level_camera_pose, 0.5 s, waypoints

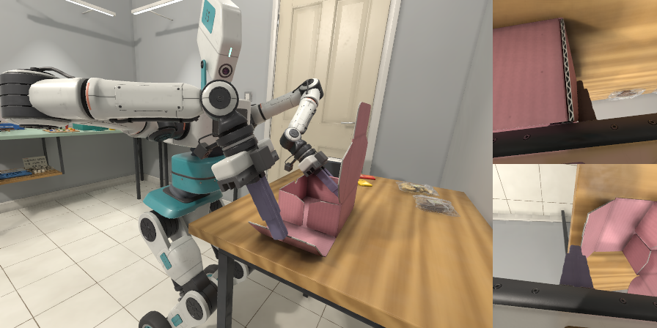R 71 220 388, 45 89 -9, 56 -20 81, 0. L 324 259 687, 64 63 -43, 56 0 83, 9. Base. Camera 1090, 1 24 97, 100 -5 0
R518555347545589491556480581000 L581565422564563457556500583009 B500500500

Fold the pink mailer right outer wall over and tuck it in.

R527553361561577515549448570001 L582566422566561456556500583009
